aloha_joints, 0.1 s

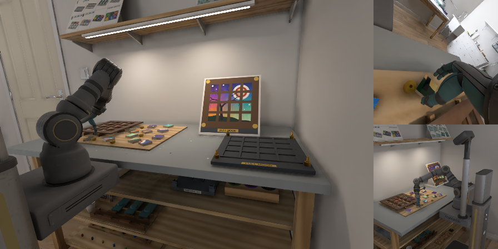R joints 19 46 62 94 -3 65 -95, 369 260 41, 0 0 -100, -67 74 0, 57, tips 13 4 105, 18 74 105, 4 74 105. Torso joints 436. Base. Camera -322 -577 273, 91 36 -22, 35 -93 -6
[0.331, 0.805, 1.084, 1.647, -0.056, 1.135, -1.661, 0.71, 0.013, 0.004, 0.105, 0.018, 0.074, 0.105, 0.004, 0.074, 0.105, 0.436, 0.000, 0.000, 0.000]

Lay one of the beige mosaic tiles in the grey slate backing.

[0.323, 0.832, 1.064, 1.664, -0.073, 1.093, -1.679, 0.72, 0.013, 0.004, 0.105, 0.018, 0.075, 0.105, 0.004, 0.075, 0.105, 0.436, 0.000, 0.000, 0.000]
